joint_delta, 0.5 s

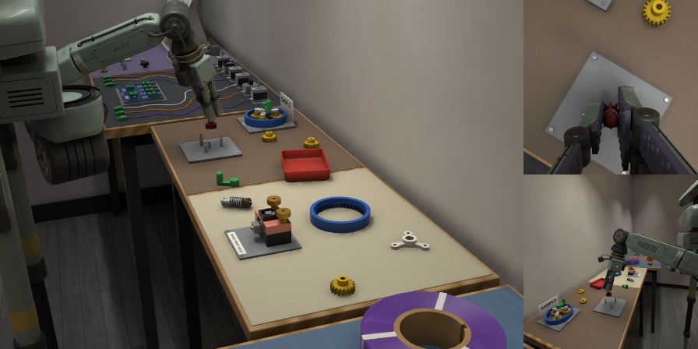R joints -107 94 64 121 -92 -96 134, 555 319 103, 29 18 -94, 51 -86 0, 13. Torso joints 607. Base. Camera 248 -1211 592, 25 89 -39, 96 -29 -4

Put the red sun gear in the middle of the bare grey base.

R488481516523519506495495 B500500500
